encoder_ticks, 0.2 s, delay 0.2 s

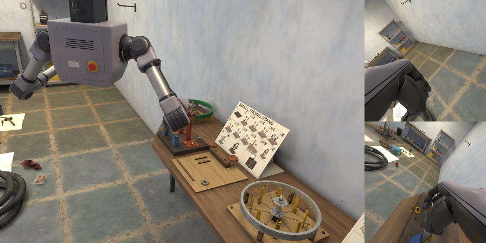R joints -36 37 128 46 -50 -22, 288 -294 127, 0 7 -100, 78 62 5, 0, tips 15 38 108, 21 51 109, 5 45 63, -12 43 55, -28 40 51. L joints -5 39 127 17 -86 41, 440 420 282, 0 0 -100, -93 -37 0, 0, tips 21 -44 81, 20 -47 125, 5 -44 74, -11 -40 66, -27 -38 60. Torso joints 598. Base. Camera -1147 -645 871, 89 16 -42, 21 -98 6
1643,2464,3506,2572,1476,1794,0,15,38,108,21,51,109,5,45,63,-12,43,55,-28,40,51,1992,2491,3487,2243,1074,2520,0,21,-44,81,20,-47,125,5,-44,74,-11,-40,66,-27,-38,60,598,0,0,2048

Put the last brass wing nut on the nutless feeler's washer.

1819,2205,3463,2278,1325,1994,0,17,45,104,20,44,105,5,45,63,-12,43,56,-27,40,51,1992,2492,3487,2244,1074,2521,0,21,-44,81,20,-48,125,5,-43,75,-11,-40,66,-27,-37,60,598,0,0,2048
